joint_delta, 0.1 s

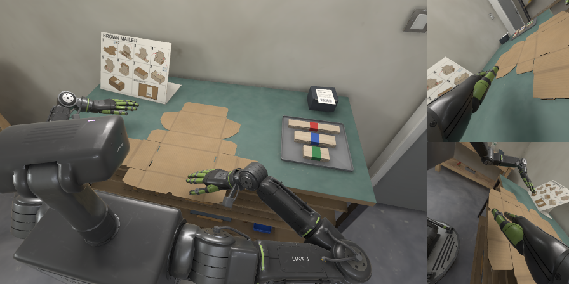R joints 37 72 -37 140 95 -59 -11, 292 -149 835, -6 15 -99, 35 93 12, 35, tips 67 95 79, 26 141 101, 4 149 107, -16 138 105, -37 117 92. L joints 48 48 -16 68 95 -79 -56, 573 351 849, 20 -28 -94, -54 77 -34, 29, tips 57 -103 74, 27 -141 101, 5 -153 102, -18 -145 97, -39 -121 88. Torso joints 278. Base. Camera -108 -265 1564, 66 17 -73, 23 -97 -2

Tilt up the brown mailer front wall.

R500500500500500500500494t490508496i501503496m500504495r499506493l498504495 L500500500500500500500499t498500501i500497496m500500500r500500500l499498497
